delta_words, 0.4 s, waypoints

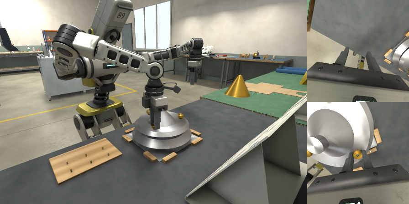R 2 298 581, 0 100 0, 43 0 -90, 25. L 234 222 970, 0 100 0, -51 0 -86, 52. Base. Camera 1224, 0 34 94, 100 1 0

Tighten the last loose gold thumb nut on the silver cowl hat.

R open 15 L right 0 B500500500
